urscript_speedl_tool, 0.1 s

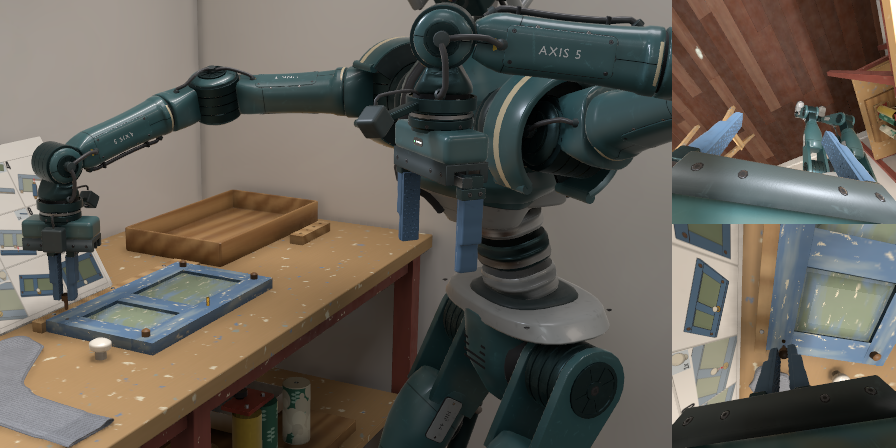R -425 516 1490, 0 100 0, 100 0 -7, 12. L 105 279 968, 0 100 0, -39 0 92, 110. Base. Camera 583, 0 26 97, 100 -1 0

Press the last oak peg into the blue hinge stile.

speedl(in_tool([0.000, 0.000, 0.000, 0.00, 0.00, 0.00]), a=5) # right
rq_move(255) # right
speedl(in_tool([0.000, 0.000, 0.000, 0.00, 0.00, 0.00]), a=5) # left
rq_move(0) # left
set_base([0.000, 0.000, 0.00])
